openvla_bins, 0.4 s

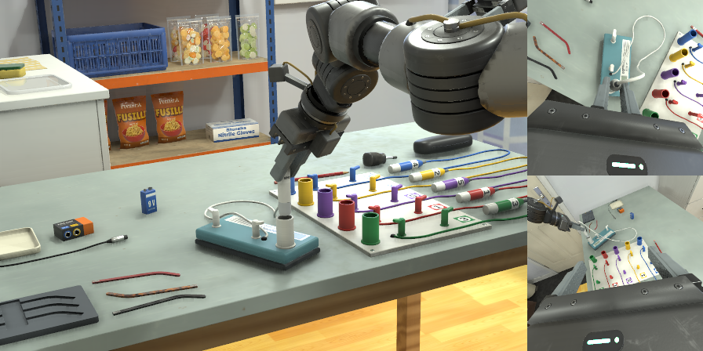R 355 -274 1402, -84 54 -9, -25 -24 94, 110. L 33 -8 1168, -37 66 65, 73 -23 65, 19. Camera 490, -4 -96 -29

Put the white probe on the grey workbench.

128 128 128 128 128 128 255 124 128 122 125 127 125 40
